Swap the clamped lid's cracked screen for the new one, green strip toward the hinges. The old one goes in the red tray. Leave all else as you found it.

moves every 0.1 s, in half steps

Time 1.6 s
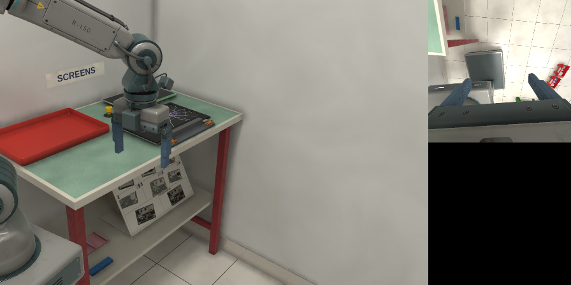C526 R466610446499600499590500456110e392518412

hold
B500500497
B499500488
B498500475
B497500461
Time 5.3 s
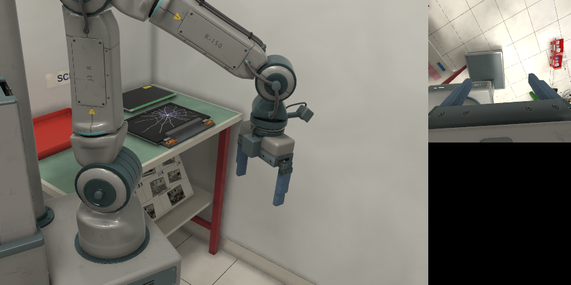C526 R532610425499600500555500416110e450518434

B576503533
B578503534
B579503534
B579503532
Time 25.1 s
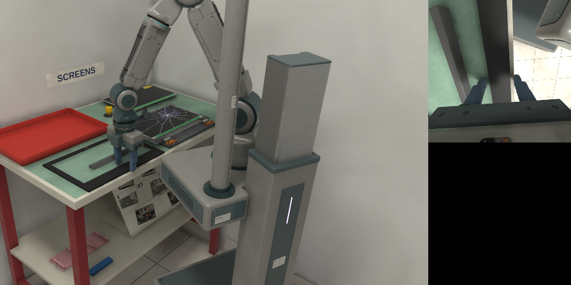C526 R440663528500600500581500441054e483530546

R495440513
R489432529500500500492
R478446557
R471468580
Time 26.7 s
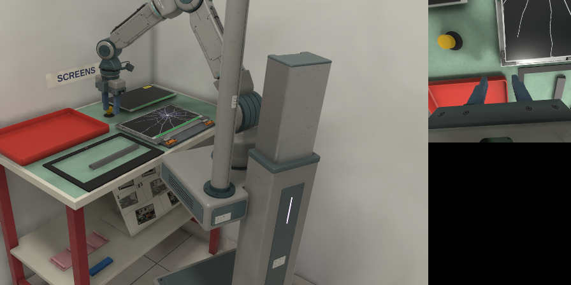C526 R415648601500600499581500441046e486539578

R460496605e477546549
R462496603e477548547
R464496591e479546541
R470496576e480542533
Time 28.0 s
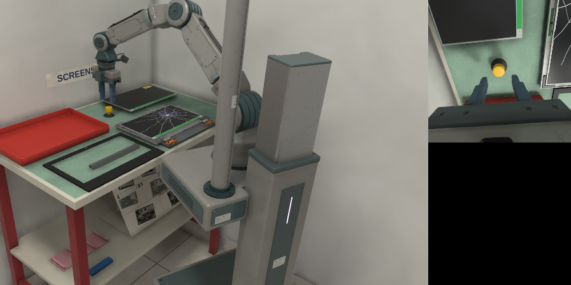C526 R406650628500600500581500441046e479555592

R505554511
R505554507
R502544504
R500530500
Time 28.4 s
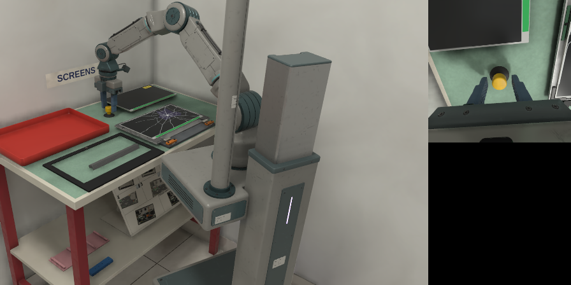C526 R407661629500600500581500441046e477560594

R500518500
hold
hold
hold
R500500500500500500460
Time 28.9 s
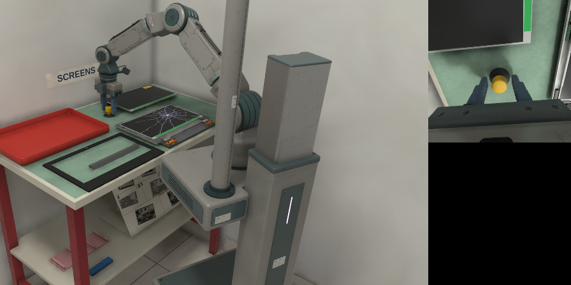C526 R407662629500600500581500441046e476561595

R500500500500500500460
R500500500500500500460
R500500500500500500490
R500500500500500500490
R500500500500500500490
R500500500500500500490
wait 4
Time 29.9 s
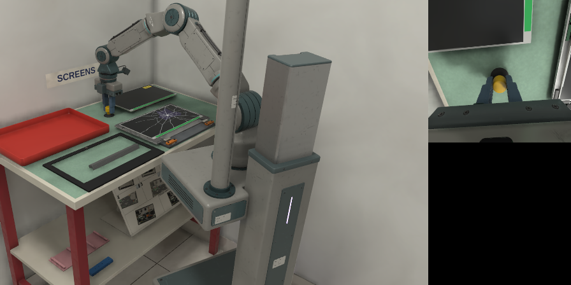C526 R407662629500600500581500441024e476561595

R500488500
R502474500
R506450497
R517434494e529462491
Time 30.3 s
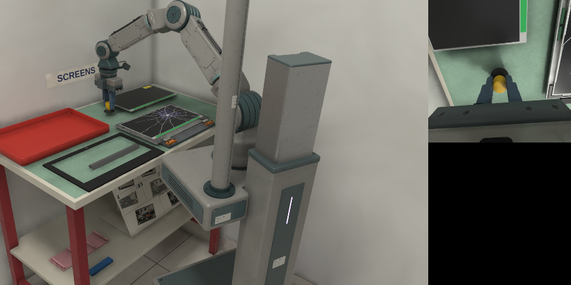C526 R407656629500600500581500441024e478558593

R541446491
R569462486
R592478479500500500500
R602490476
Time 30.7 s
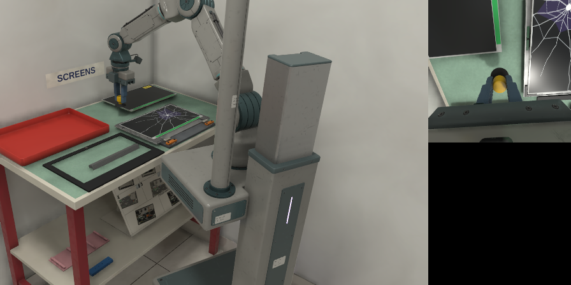C526 R422649626500600500581501441024e488547590

R608496475
R610496475
R610496475500500498500
R608498475
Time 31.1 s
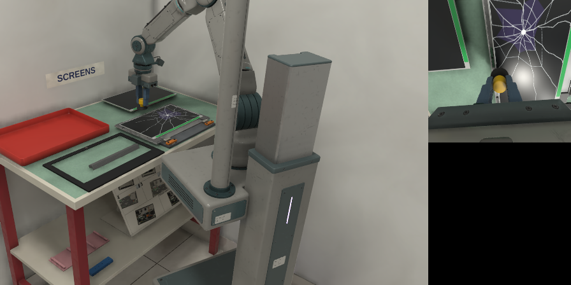C526 R444648620500600500581500441024e501536583

R600502476
R590510480e549474474
R567526484e529490493
R541542491e509504509
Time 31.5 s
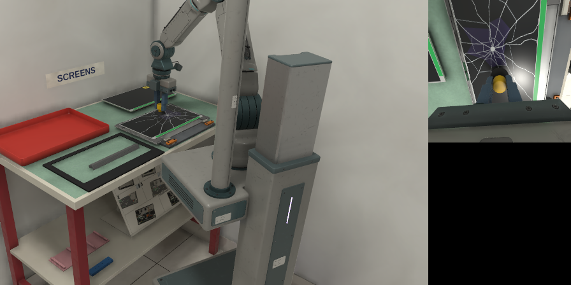C526 R460651616500600500581500441024e511530578

R518542496e494510519
R506534499
R500522500
R498516500
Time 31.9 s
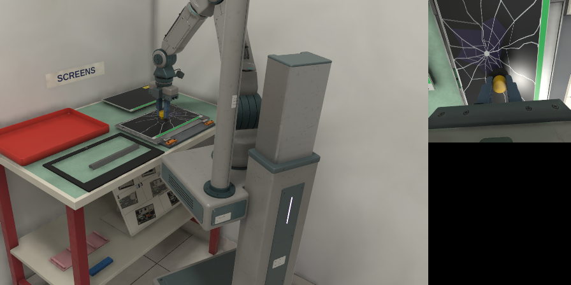C526 R462657616500600500581500441024e509532581

hold
hold
hold
R498498500
R498488500
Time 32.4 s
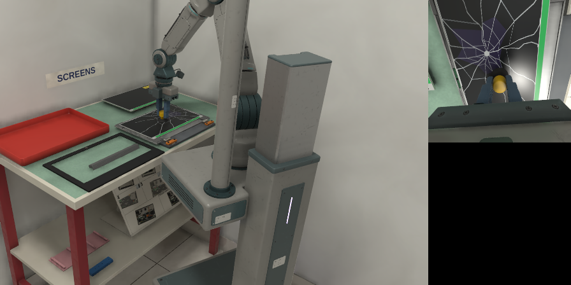C526 R462657616500600500581500441024e509532581

R494468499
R485454494
R460460482
R434474469
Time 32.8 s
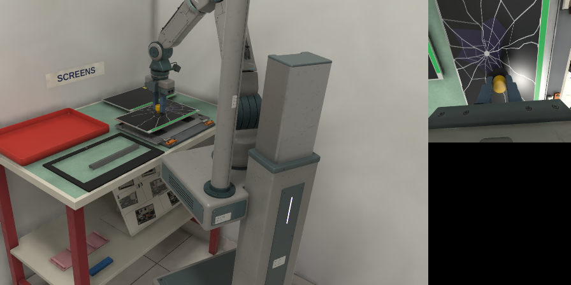C526 R456650613500600500581500441024e510530577

R411488460
R398496455
R394498452e442524507
R392500452
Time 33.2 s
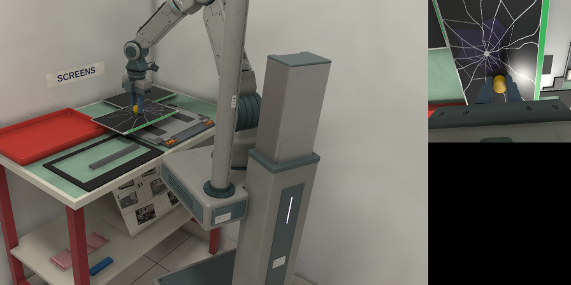C526 R435649605501600500581500441024e499533577

R394498452
R392498452
R392498450
R394500452
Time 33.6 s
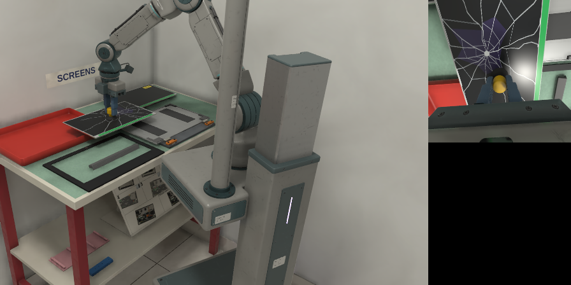C526 R413650595501600500581500441024e485539577

R394500452e433544496
R394498452
R392498452
R392498452
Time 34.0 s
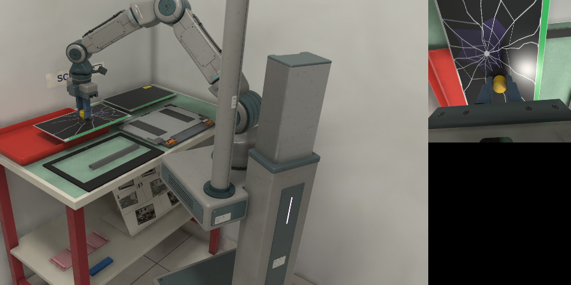C526 R391650586501600501581500441024e471549575

R394500452498498502500
R396498456
R407498460
R422498467
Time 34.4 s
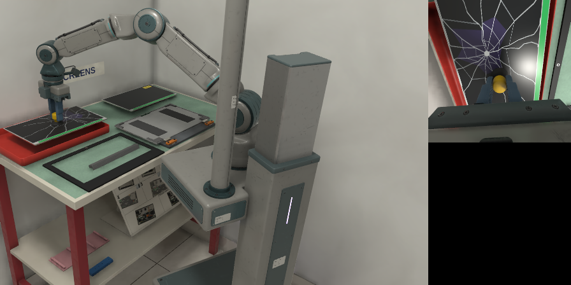C526 R371650577500600500581500442024e456562569

R445498476
R464498484
R483498492
hold
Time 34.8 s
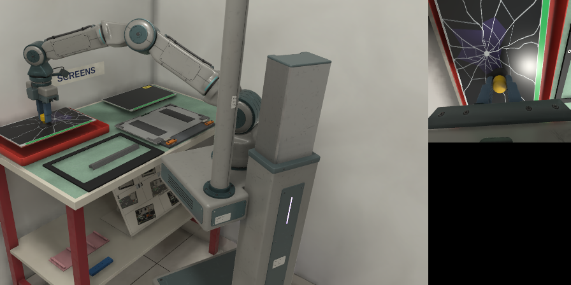C526 R364650574500600500581500442024e450570566

hold
hold
hold
R500510500
R500526500e495514509
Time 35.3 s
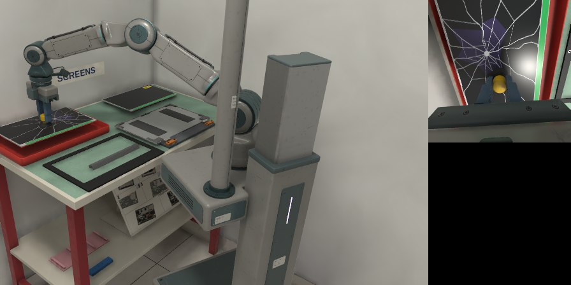C526 R364651574500600500581500442024e450570566

R500538500
R500538502
R502528502
R500520500
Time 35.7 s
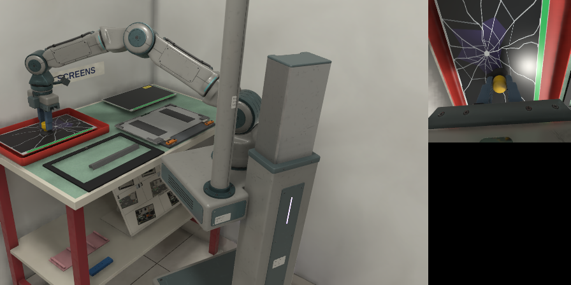C526 R364659574500600500581500442024e448573567

R500514500
R502510500
hold
hold
